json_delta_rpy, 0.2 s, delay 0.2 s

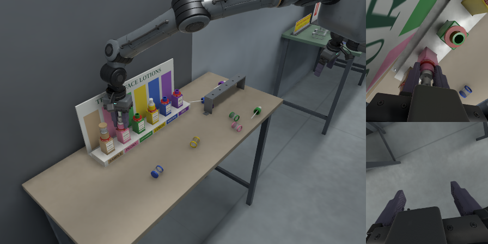R 300 -237 933, 19 -6 -98, 25 -96 11, 94. L 265 791 930, 1 0 -100, -59 -81 0, 29. Base. Camera -647 919 1611, 73 -31 -60, -39 -92 0

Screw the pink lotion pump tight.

{"left": {"position": {"x": -0.7, "y": -0.6, "z": -0.1}, "rotation": {"roll": 0.0, "pitch": 0.1, "yaw": -17.9}, "grip": 0.17}}
